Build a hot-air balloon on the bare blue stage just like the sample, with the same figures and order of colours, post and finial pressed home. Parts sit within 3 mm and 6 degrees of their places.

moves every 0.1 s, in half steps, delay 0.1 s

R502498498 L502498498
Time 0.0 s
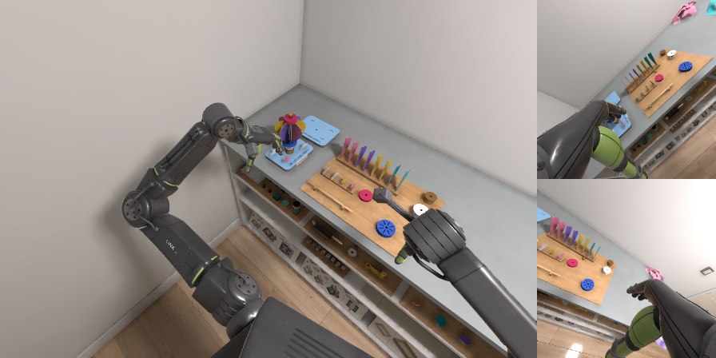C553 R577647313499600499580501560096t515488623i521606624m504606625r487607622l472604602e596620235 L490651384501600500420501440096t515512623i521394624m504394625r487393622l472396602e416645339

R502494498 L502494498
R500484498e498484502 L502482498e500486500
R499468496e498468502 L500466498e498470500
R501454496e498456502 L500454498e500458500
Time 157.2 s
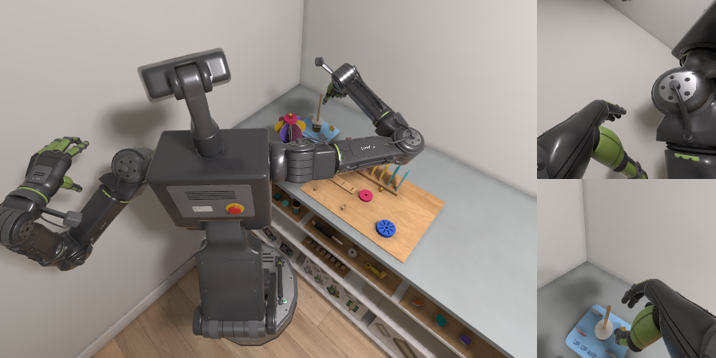C553 R553670482470593521558500582045t515517624i524577625m506577625r490540566l479539560e591644388 L374627360486571569483567428096t515512623i521394624m504394625r487393622l472396602e351677325

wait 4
R498500502
hold
hold
B500500499
B499500490
B497500475
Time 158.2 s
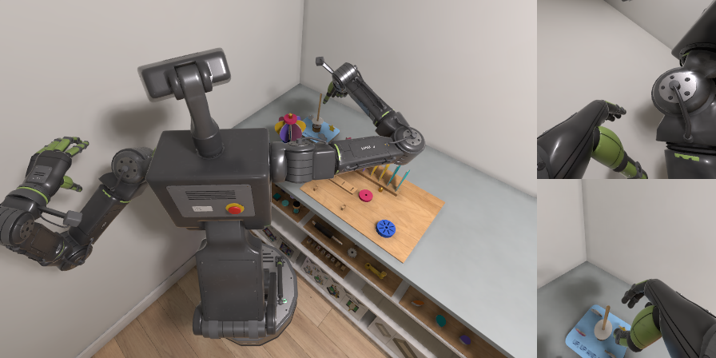C553 R553670482470593520558501582045t515517624i524577625m506576625r490540566l479539560e591644388 L374627360486571569483567428096t515512623i521394624m504394625r487393622l472396602e351677326

B496499458
B495499445
R500498500 B494499436
B493499434
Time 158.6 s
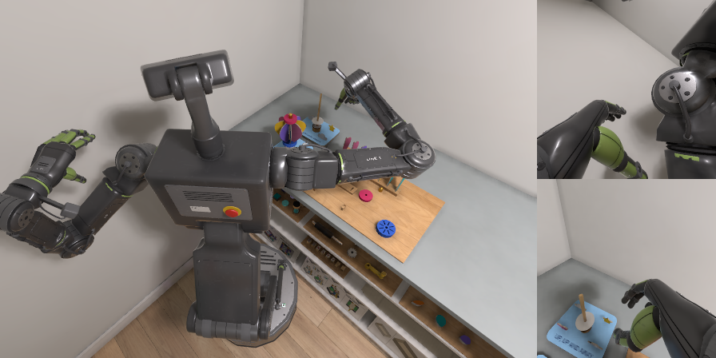C553 R567670470473593524567501575045t515517624i524577625m506577625r490540566l479539560e594644371 L375627368494571570475567430096t515512623i521394624m504394625r487393622l472396602e348677336

B494499438
B495499448
B496500461
B498500478
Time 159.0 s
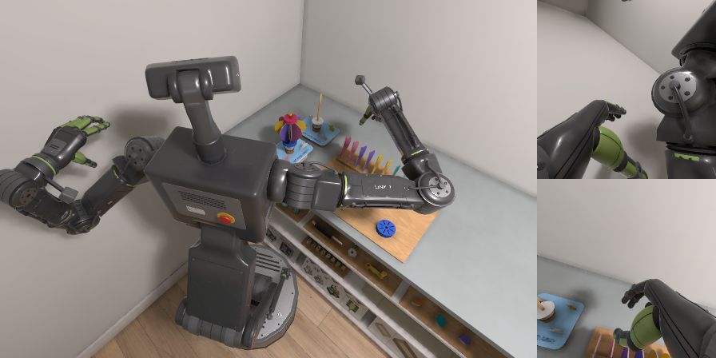C553 R586670445477593528579501561045t515517624i524577625m506577625r490540566l479539560e594644344 L378627381507571570462567436096t515512623i521394624m504394625r487393622l472396602e347677354

hold
hold
hold
hold
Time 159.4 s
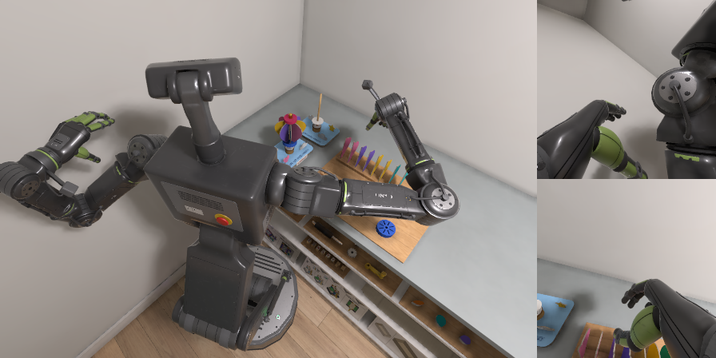C553 R589670440479593529581501558045t515517624i524577625m506576625r490540566l479539560e593644338 L379627384509571570460567438096t515512623i521394624m504394625r487393622l472396602e347677358

hold
R500500474500490500500t500488500i500512500m500512500
R503500445500480500500t500484500i500516500m500516500
R505498421500474500500
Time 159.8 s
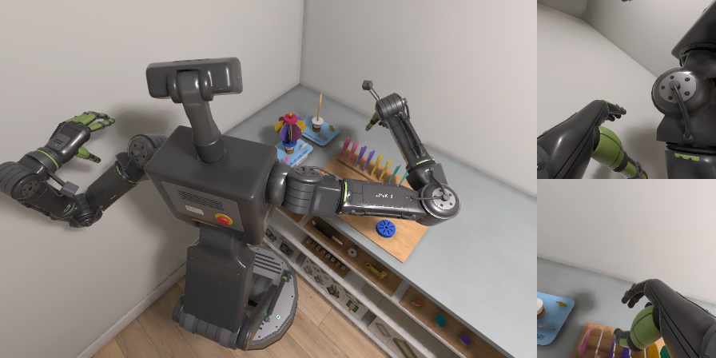C553 R589671438478593528580501560050t515515624i524579625m506579625r490540566l479539560e593643335 L379627384509571570460567438096t515512623i521394624m504394625r487393622l472396602e347677358

R505498406500468500500
R505500400500464498500
R505500400500466498500e442428399
R505498402500466500500e442454415
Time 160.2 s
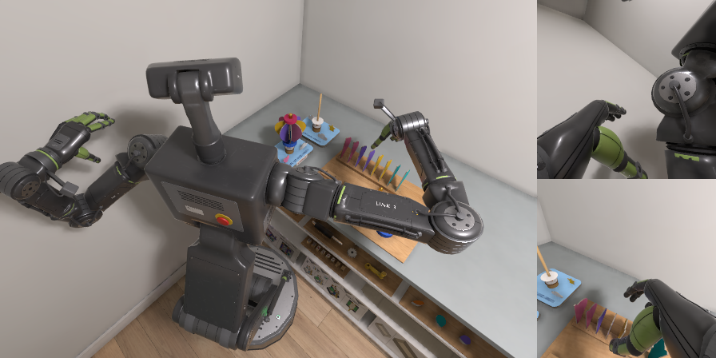C553 R590671418472593523564500577076t515501624i524592625m506592625r490540566l479539560e586627312 L379627383509571570460567438096t515512623i521394624m504394625r487393622l472396602e347677358

R507498402500466500500
R509502400500464500500
R507506402498464500500
R506518408498464500500
